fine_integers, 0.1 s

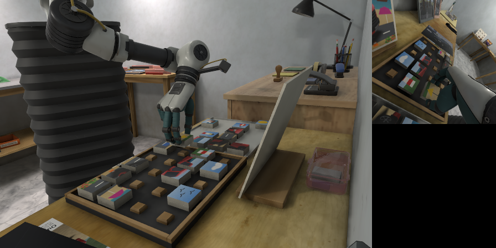R 162 -516 65, 0 0 -100, -87 -50 0, 40, tips 14 18 124, 24 73 125, 7 74 125, -10 43 56, -22 42 51. Base. Camera -110 -1094 292, 43 86 -29, 89 -46 -5
16214,-51634,6450,-27208,15687,49,4000,1437,1827,12431,2437,7294,12542,706,7361,12502,-996,4285,5599,-2191,4169,5083,0,0,0

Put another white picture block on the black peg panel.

16252,-51715,6196,-27207,15687,74,2503,1747,5029,11529,2256,5683,12152,620,5926,12056,-1011,4305,5590,-2126,4090,5148,-1,-2,1
